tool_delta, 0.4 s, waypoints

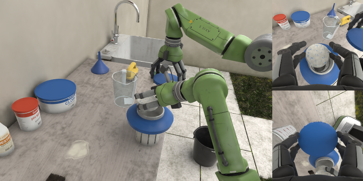R 154 418 758, 0 100 0, 82 0 -58, 97, tips 19 -55 147, 18 58 148, -18 60 147, -18 -59 147. L 64 405 595, -54 57 62, 76 1 65, 62, tips 18 39 147, 18 -39 147, -18 -43 147, -18 43 146. Camera 608, 3 54 84, 100 -6 0

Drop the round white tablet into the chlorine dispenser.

R500500500500500500485t499545493i503436484m503433485r503567484 L487515499500500500501t500500500i500499500m500523496r500478497
